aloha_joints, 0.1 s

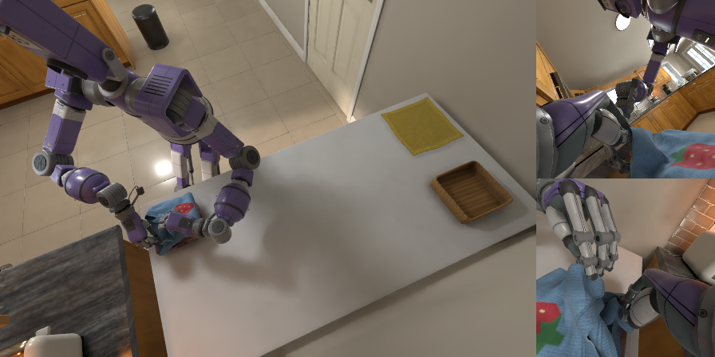R joints 81 16 -88 104 32 -58 61, 413 151 889, -6 19 -98, 78 62 7, 0, tips 16 42 123, 22 57 125, 4 56 124, -12 52 122. L joints 13 37 11 100 126 -83 -84, 355 200 959, 15 -78 -61, -10 60 -79, 0, tips 13 -41 125, 20 -54 126, 4 -46 125, -13 -47 122. Torso joints 469. Base. Camera 487 727 1833, -41 -24 -88, -35 93 -9
[0.224, 0.639, 0.199, 1.740, 2.203, -1.450, -1.472, 0.00, 0.013, -0.041, 0.125, 0.020, -0.054, 0.126, 0.004, -0.046, 0.125, -0.013, -0.047, 0.122, 1.415, 0.273, -1.544, 1.824, 0.552, -1.018, 1.073, 0.00, 0.016, 0.042, 0.123, 0.022, 0.057, 0.125, 0.004, 0.056, 0.124, -0.012, 0.052, 0.122, 0.469, 0.000, 0.000, 0.000]

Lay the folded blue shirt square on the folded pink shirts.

[0.223, 0.639, 0.199, 1.741, 2.203, -1.450, -1.472, 0.00, 0.017, -0.060, 0.117, 0.020, -0.041, 0.121, 0.005, -0.042, 0.123, -0.013, -0.048, 0.122, 1.397, 0.276, -1.533, 1.824, 0.561, -0.991, 1.079, 0.00, 0.016, 0.050, 0.119, 0.021, 0.049, 0.122, 0.004, 0.054, 0.123, -0.012, 0.052, 0.122, 0.469, 0.000, 0.000, 0.000]
